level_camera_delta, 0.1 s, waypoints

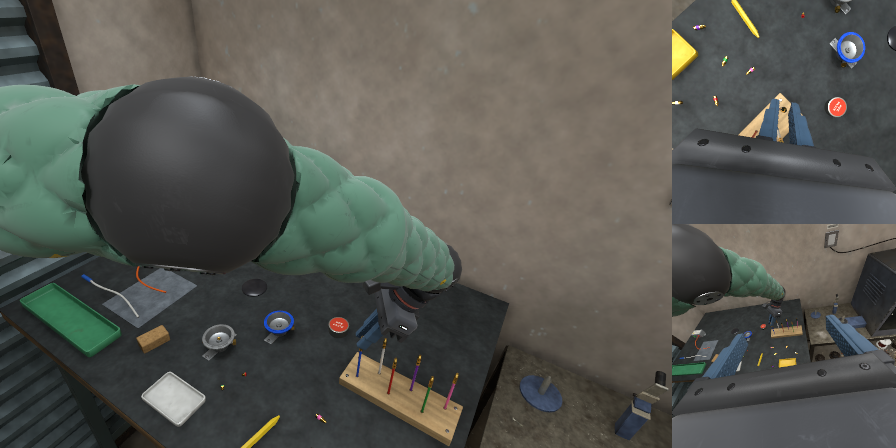R -15 167 31, 44 34 83, 89 -5 -45, 110. L 87 587 506, -50 87 -2, -3 0 100, 15. Camera 727, 3 54 84, 100 -6 0

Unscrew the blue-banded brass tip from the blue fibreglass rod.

R499499500500500500500 L500499499501541500485
